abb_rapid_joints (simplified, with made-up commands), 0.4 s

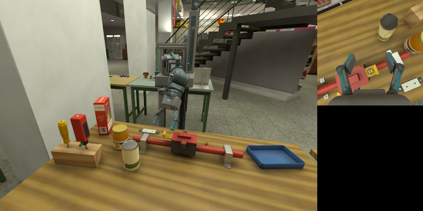R joints -13 90 146 152 -23 -56 -139, 928 122 158, 61 -20 -77, -35 -94 -4, 77. Torso joints 700. Base. Camera 1471 239 485, -89 -23 -39, -24 97 0
MoveAbsJ [-12.7,89.7,145.5,152.0,-23.2,-56.1,-138.6], v10, fine, tool0;
g_MoveTo 76.6;
Set_torso [700.1];
Set_base [0.0,0.0,0.0];

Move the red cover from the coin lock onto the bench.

MoveAbsJ [-17.8,83.5,114.5,120.8,-25.4,-34.3,-147.6], v400, fine, tool0;
